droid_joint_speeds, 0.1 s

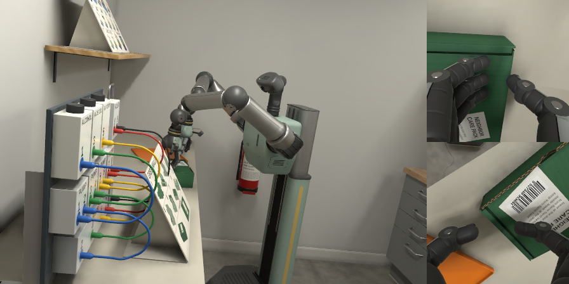R joints 132 31 -115 119 -69 30 122, 450 -126 963, 1 3 -100, 59 80 3, 39, tips 0 -31 129, 23 103 129, 0 26 131, -23 103 129. L joints 125 12 -117 93 -67 24 -11, 567 40 943, 14 0 -99, 99 -3 14, 20, tips 0 20 145, 23 -18 147, 0 -18 147, -23 -18 147. Torso joints 608. Base. Camera 912 1725 1451, -31 -93 -21, -95 29 13

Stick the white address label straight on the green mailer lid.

[-0.03, -0.11, 0.05, -0.05, -0.08, 0.03, 0.34, 0.68, 0.000, -0.040, 0.008, 0.000, 0.000, 0.000, 0.000, 0.000, 0.000, 0.000, -0.010, 0.003, 0.00, 0.00, 0.00, 0.00, 0.00, 0.00, 0.00, 0.80, 0.000, 0.000, 0.000, 0.000, 0.000, 0.000, 0.000, 0.000, 0.000, 0.000, 0.000, 0.000, 0.000, 0.000, 0.000, 0.00]
